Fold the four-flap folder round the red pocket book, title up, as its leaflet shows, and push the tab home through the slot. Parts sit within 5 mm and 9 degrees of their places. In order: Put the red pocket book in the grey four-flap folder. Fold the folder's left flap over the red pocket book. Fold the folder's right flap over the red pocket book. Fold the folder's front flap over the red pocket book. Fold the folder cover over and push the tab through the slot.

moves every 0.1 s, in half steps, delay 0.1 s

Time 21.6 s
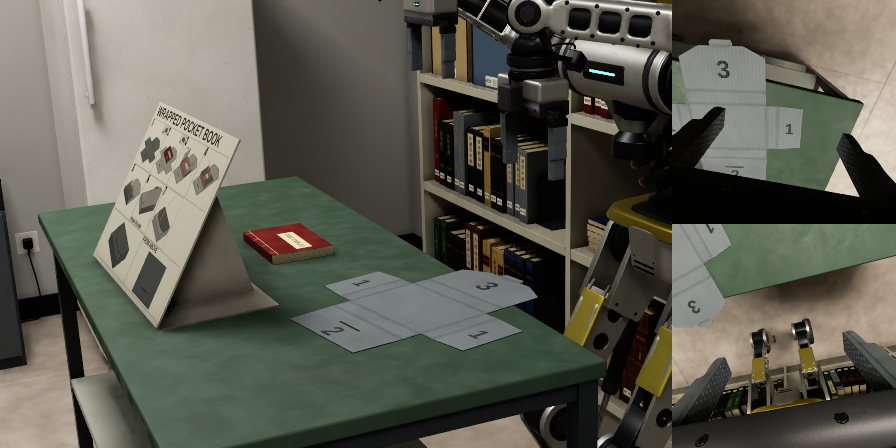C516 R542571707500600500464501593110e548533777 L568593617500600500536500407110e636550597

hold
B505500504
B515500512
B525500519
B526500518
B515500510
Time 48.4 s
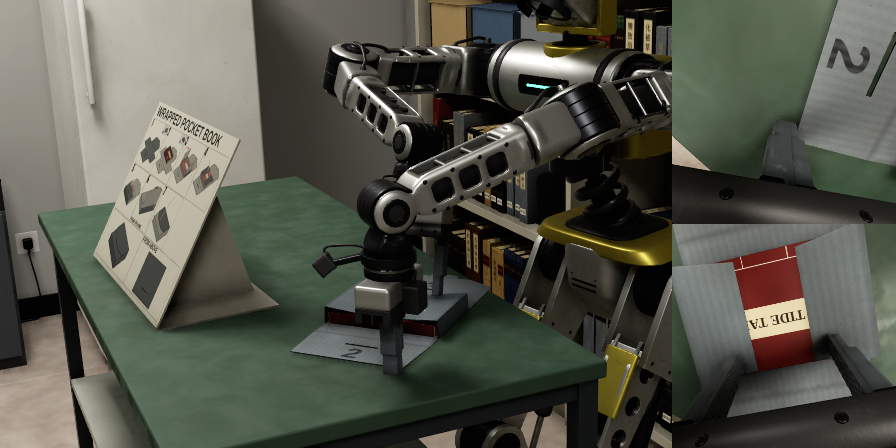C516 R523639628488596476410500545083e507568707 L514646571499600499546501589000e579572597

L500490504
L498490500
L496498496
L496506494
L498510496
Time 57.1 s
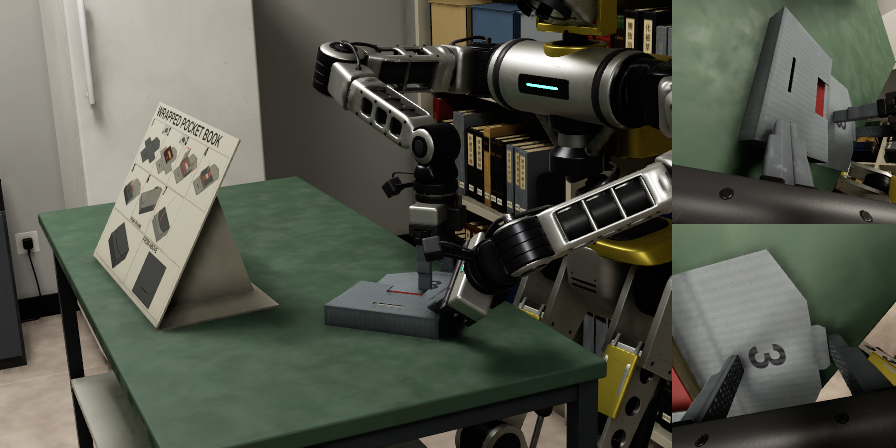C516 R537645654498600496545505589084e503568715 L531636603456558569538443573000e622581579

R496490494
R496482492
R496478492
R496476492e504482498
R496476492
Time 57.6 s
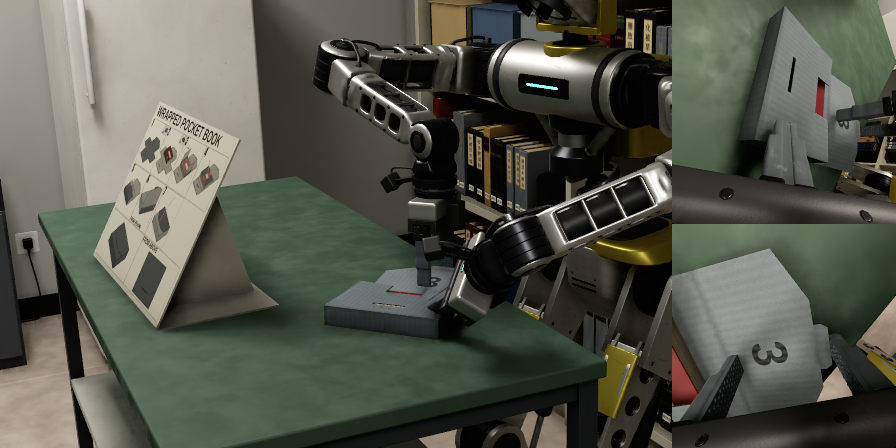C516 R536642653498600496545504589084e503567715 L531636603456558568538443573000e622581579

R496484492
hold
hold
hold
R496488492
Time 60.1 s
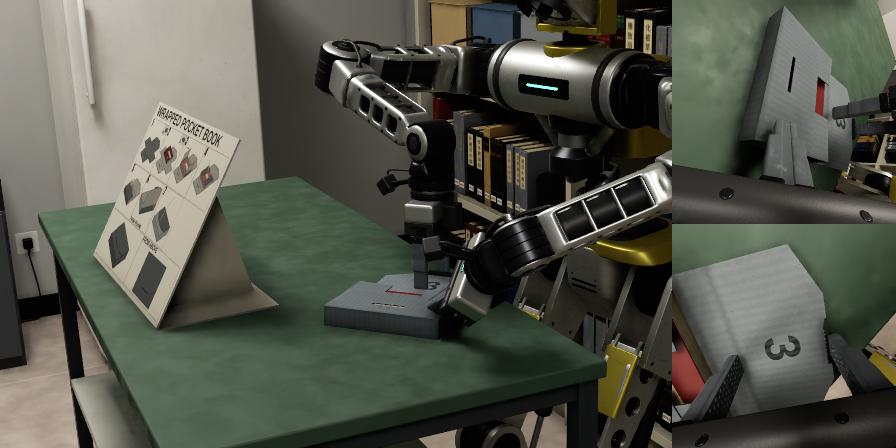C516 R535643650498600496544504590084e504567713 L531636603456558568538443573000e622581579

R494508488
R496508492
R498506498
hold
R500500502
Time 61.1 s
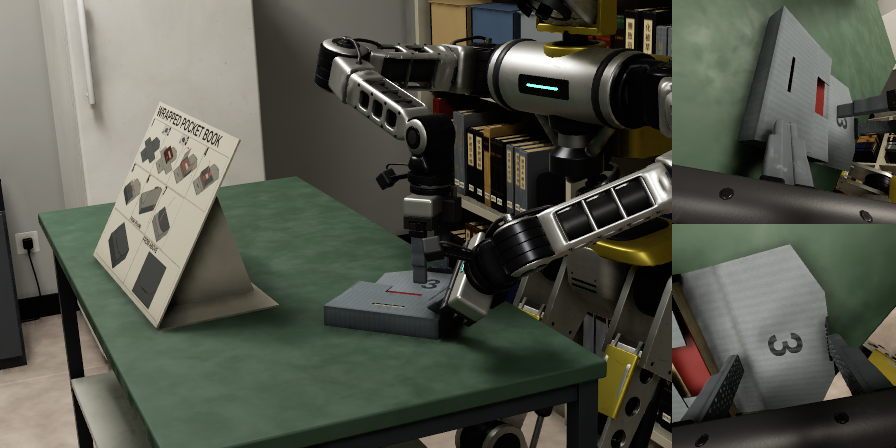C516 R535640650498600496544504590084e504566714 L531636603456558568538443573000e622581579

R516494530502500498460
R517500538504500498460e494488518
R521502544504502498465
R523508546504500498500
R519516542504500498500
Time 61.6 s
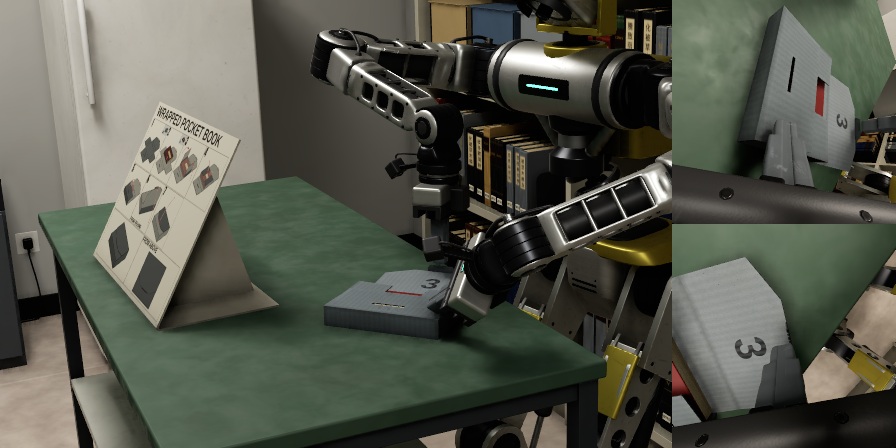C516 R539638658499600498545503589000e502563718 L531636603456558568538443573000e622581579

R512522524
R504526508
R500526500
R500522498
R500512500
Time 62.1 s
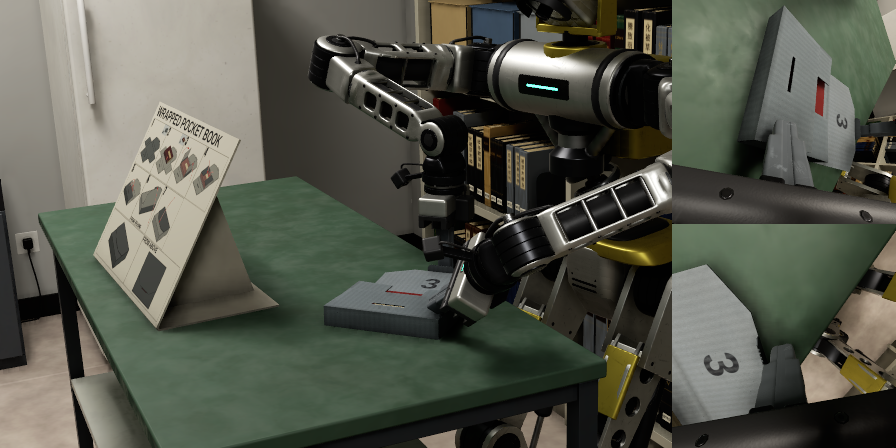C516 R541645664500600500545501589000e501566719 L531636603456558568538443573000e622581579

R500504500
hold
hold
R496500492
R492496486
R492482486498500502500
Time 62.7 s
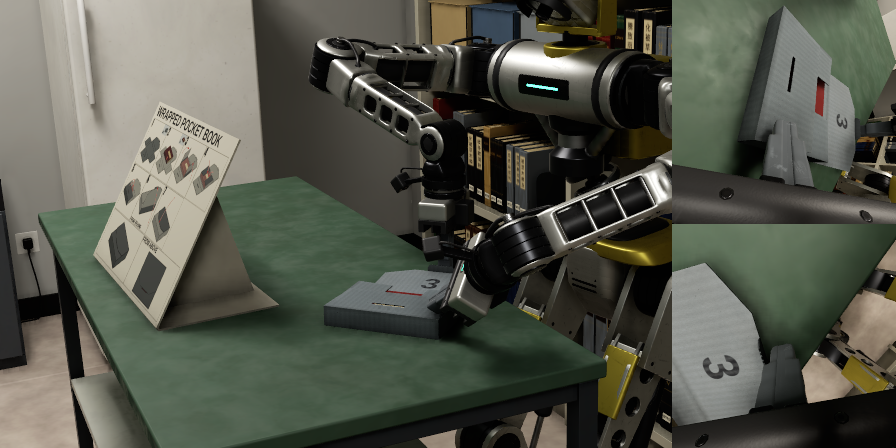C516 R541645663500600499545501589000e501567719 L531636603456558568538443573000e622581579

R492464490494500504500
R492450486488500506500
R490446480486500506500
R486446474486500506500
R482446468484500508500
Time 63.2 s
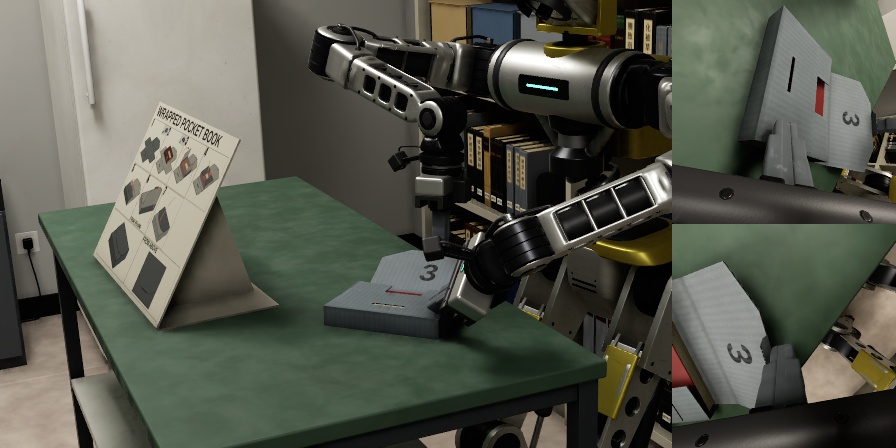C516 R539635659496600491544509589000e501562721 L531636603456558568538443573000e622581579

R479446458482500510500
R477450454480500510500
R484470470e506480500
R494490488494500502500
hold
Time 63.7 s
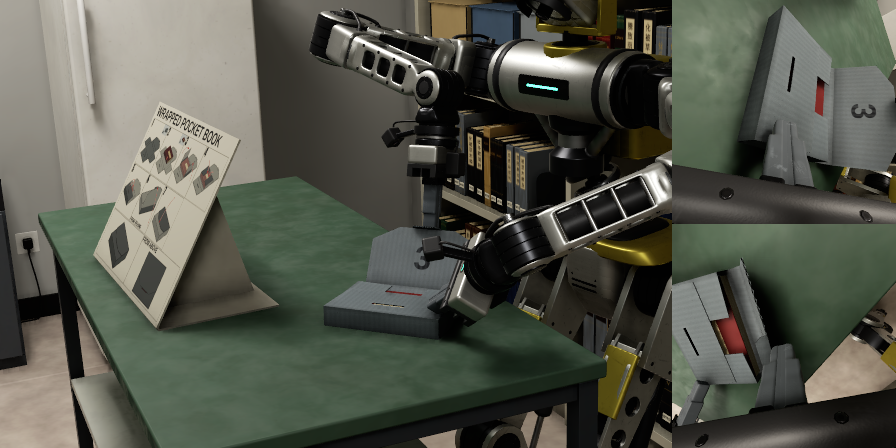C516 R535624651490597479543524587000e502555722 L531636603456558568538443573000e622581579

hold
R490492482490498500500
R481486464480494500520
R477496458476494498500
R479512460480494494538
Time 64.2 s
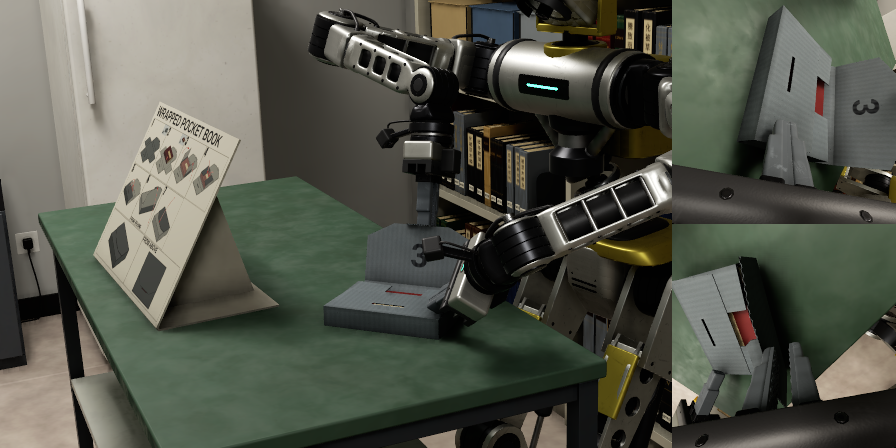C516 R532621646490594468541533585020e502555724 L531636603456558568538443573000e622581579

R481524464484496492500
R483530464488496492536
R483530462492496492500
R481528458496496492500
R482530466498496492500
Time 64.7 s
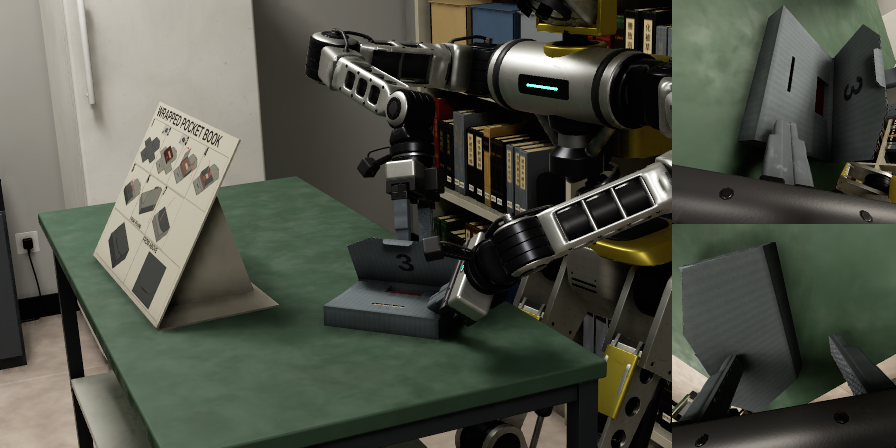C516 R527628636498590457540539582085e500564724 L531636603456558568538443573000e622581579

R488534478500498494500
R492534486
R496532490502500498489
R496524494
R498514498500500500500
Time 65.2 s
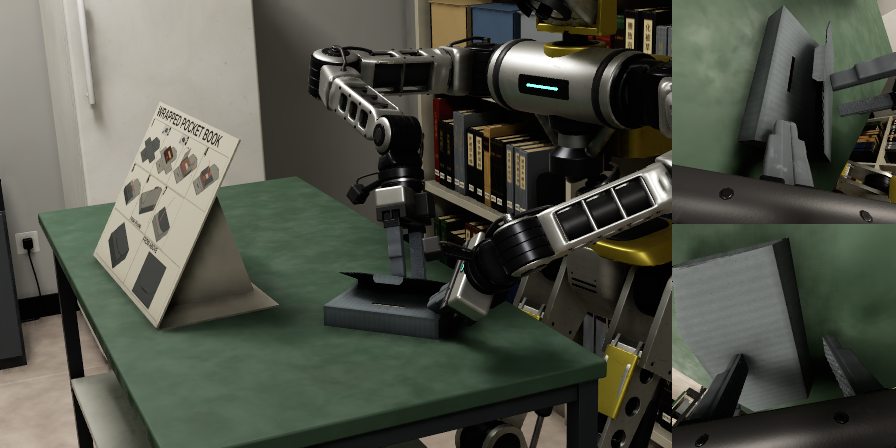C516 R525636630503591458541538583075e500571721 L531636603456558568538443573000e622581579

hold
R500502500
hold
R500502500502500500485
hold
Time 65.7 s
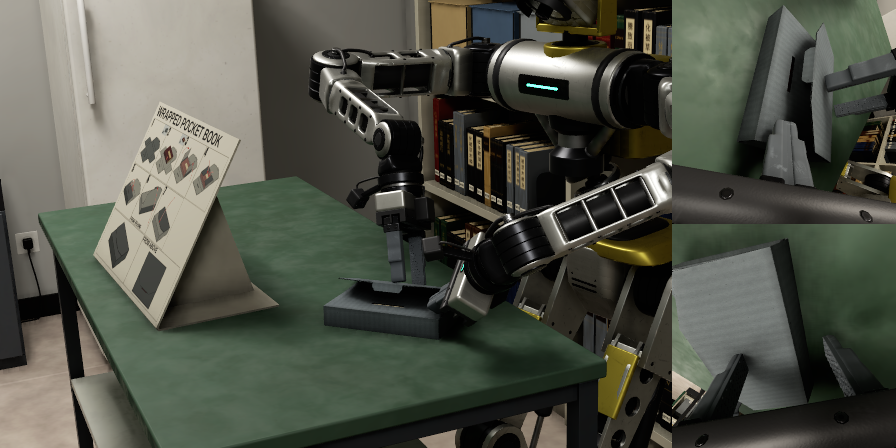C516 R524637630502590457541538583075e500572720 L531636603456558568538443573000e622581579

hold
hold
R500500500500500500488
hold
hold
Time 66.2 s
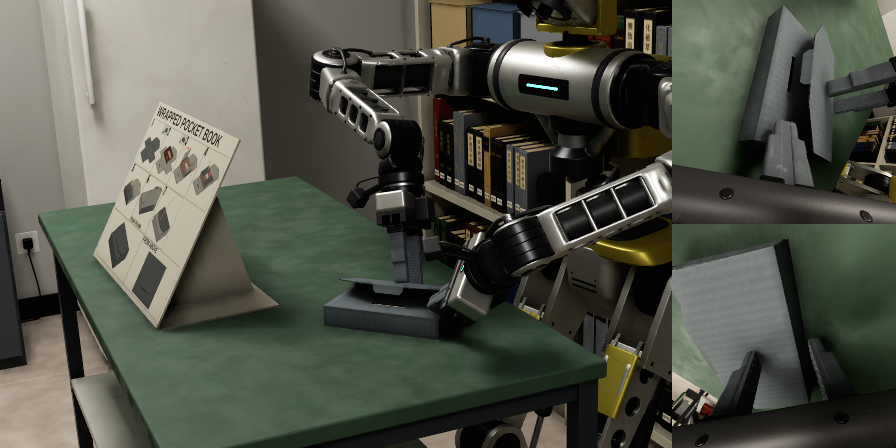C516 R524637630502591458541538583048e500572720 L531636603456558568538443573000e622581579

hold
R500502500500500498490
hold
hold
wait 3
R500506498
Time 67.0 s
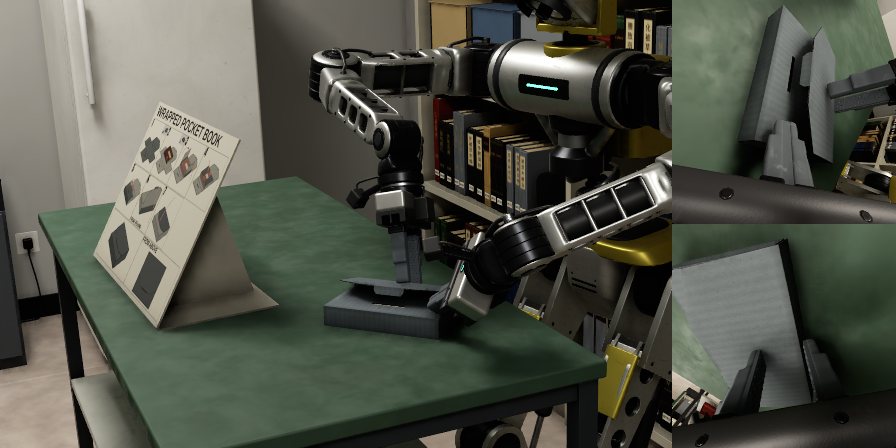C516 R524637630503590457541538583038e500572720 L531636603456558568538443573000e622581579

R500508498
hold
R500504500
hold
hold
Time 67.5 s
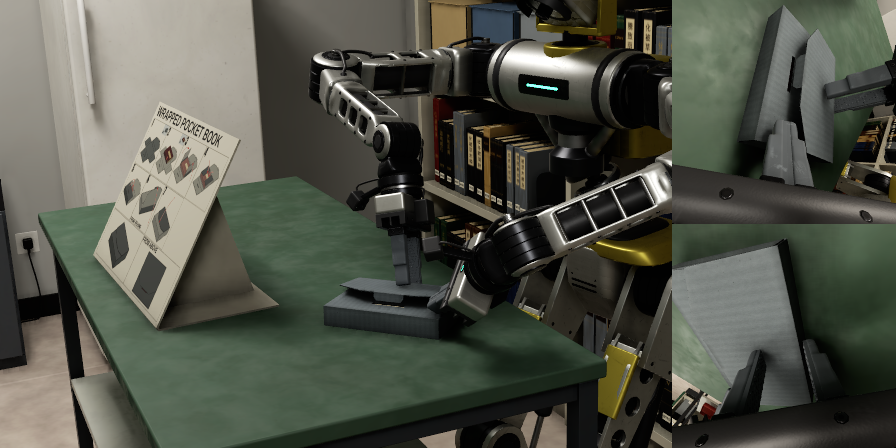C516 R524638630503590457541538583038e500572720 L531636603456558568538443573000e622581579

hold
R500504498
R498506498
R498510498
R500512498
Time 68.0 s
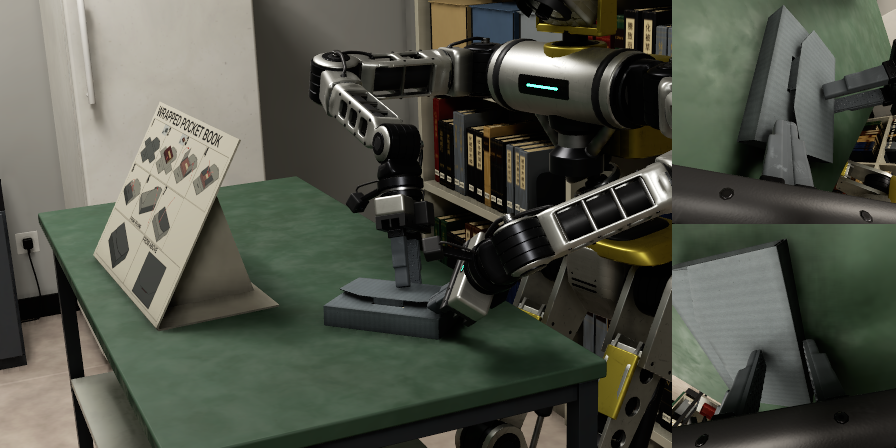C516 R524639630503590458541538583038e500573720 L531636603456558568538443573000e622581579

R500512498
hold
hold
R500504500
R500494502
R502480504
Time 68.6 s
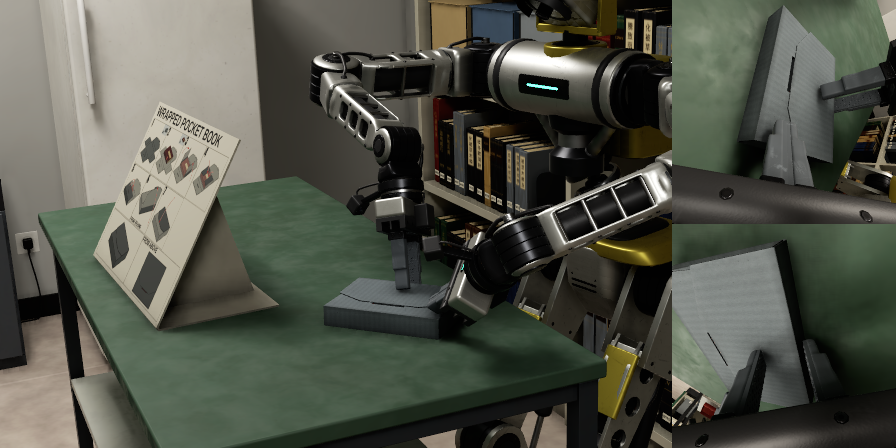C516 R524639630502590457541538583038e500573720 L531636603456558568538443573000e622581579

R504468506
R502476504
hold
hold
R500500500
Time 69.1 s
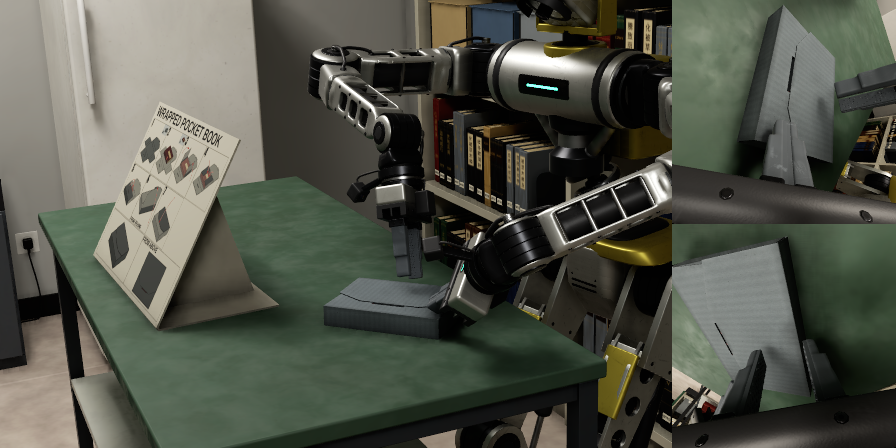C516 R525635631503591458541538583038e500571721 L531636603456558569538443573000e622581579

R500496500 L502504500
R492472504 L506484498
R482446510504500500500 L510460496496502498500
R468428520512502496500 L512446492484504496500
R456424527518502492540 L514448490472506492540
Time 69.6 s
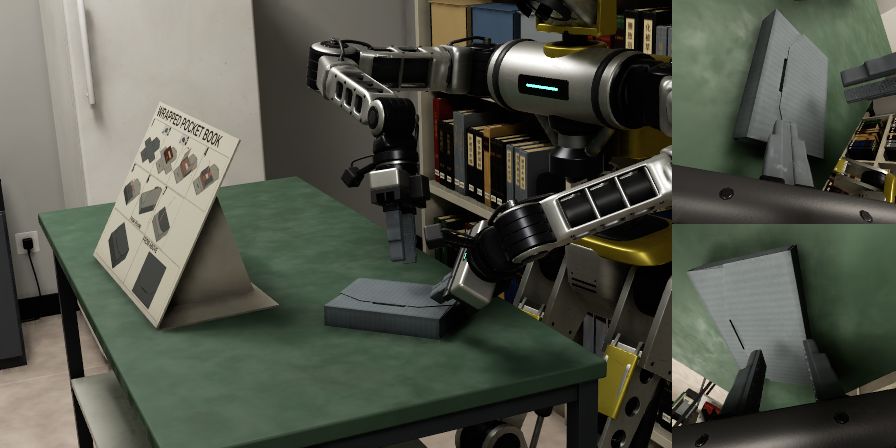C516 R522627632503591460541536584038e500568722 L532631603457560568538444574000e624580579

R458432527518500492540 L514452488468506490540
R468450522514500494540 L514454490468506490540
R484474510508500496519e504480500 L512460490474506492540
R494492502e504486496 L510470492480504492540
Re502496498 L506484496488502496517
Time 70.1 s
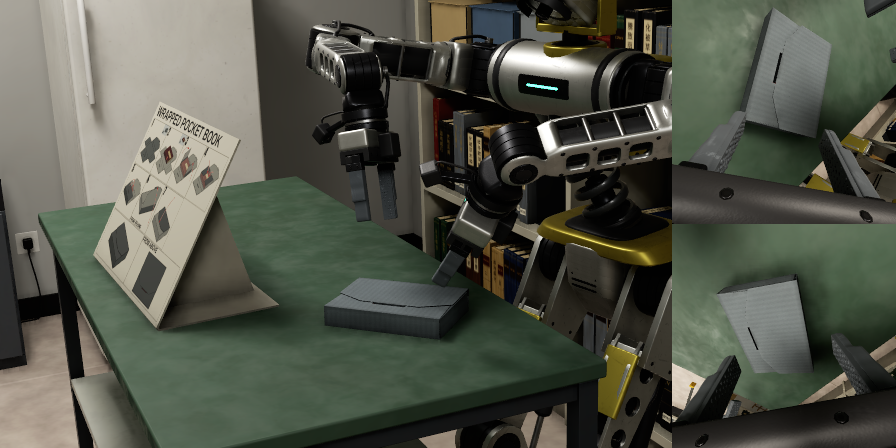C516 R514613637508595471543523587090e500561725 L536619600466579551539462584083e626569579

hold
hold
hold
hold
hold
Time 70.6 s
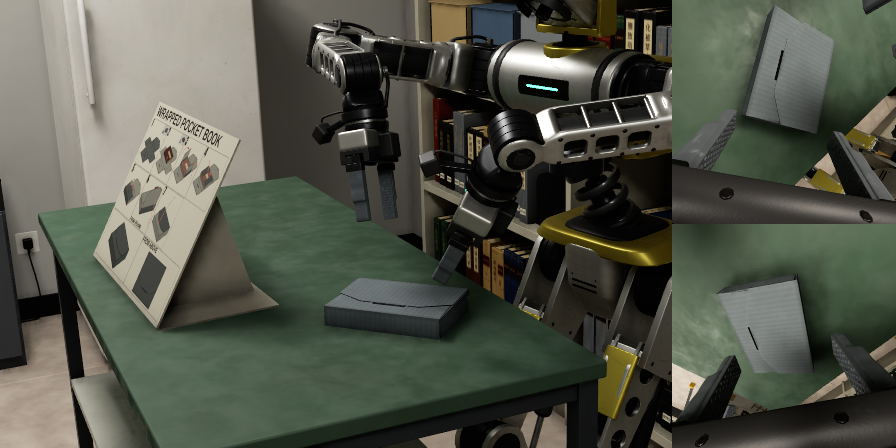C516 R514614637508595471543523587090e500560725 L536617600467581548539465585090e626567579

hold
hold
hold
hold
hold
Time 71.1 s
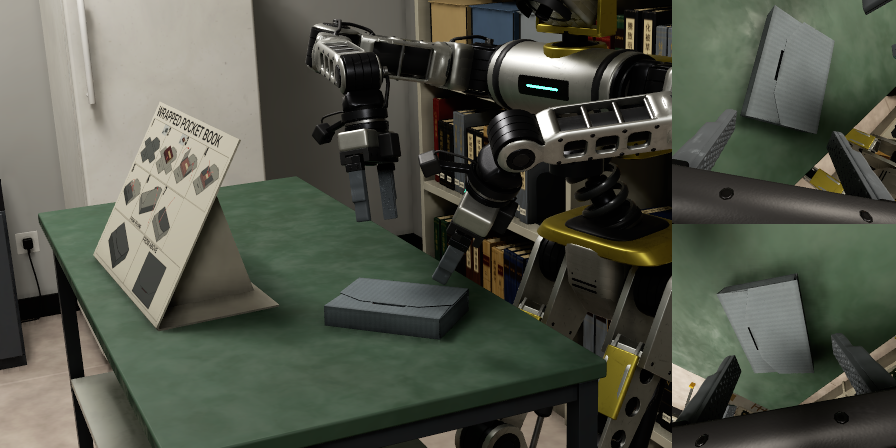C516 R514614637508595471543523587090e500560725 L536617600467581548539465585090e626567579

done
